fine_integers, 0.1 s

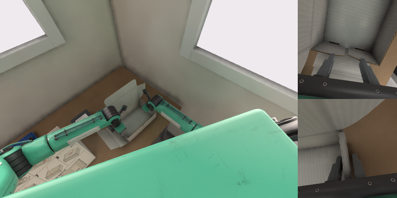R 582 -150 828, 45 19 -87, 45 -89 4, 23. L 441 60 884, 1 0 -100, -86 -51 -1, 57. Base. Camera 120 -22 1654, 52 -18 -84, -32 -95 0
58157,-15042,82801,-28762,-6949,-7703,2273,44123,6018,88374,-27234,15510,-60,5679,0,0,0

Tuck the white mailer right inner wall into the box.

58199,-14955,82875,-28574,-6691,-7849,827,44135,5978,88101,-27224,15491,-72,5671,8,-7,-1
